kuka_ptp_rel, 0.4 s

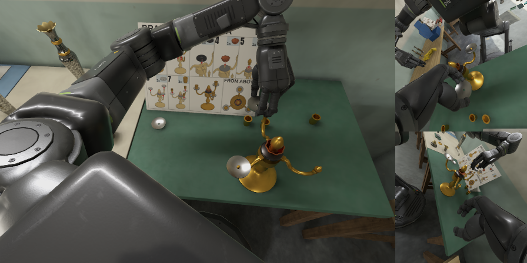R joints 106 79 -105 120 117 -60 -45, 353 -258 222, 0 0 -100, 21 98 0, 34, tips 14 23 124, 24 71 125, 7 71 125, -10 40 66, -21 39 59. L joints 72 31 -59 87 109 -103 -76, 417 108 220, 0 0 -100, 72 69 0, 45, tips 15 -17 124, 24 -76 126, 6 -77 125, -10 -42 56, -22 -42 51. Torso joints 295. Base. Head 35 57. Camera 68 39 610, 42 32 -85, 58 -82 -2

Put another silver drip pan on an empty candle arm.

R: PTP_REL {A1 0.19, A2 0.02, A3 0.12, A4 0.15, A5 -0.01, A6 -0.14, A7 0.25}
L: PTP_REL {A1 0.66, A2 -3.63, A3 -1.27, A4 -3.31, A5 -1.29, A6 1.12, A7 -0.26}
L: GRIP(30.5)
SET_torso({t1 -1.1})
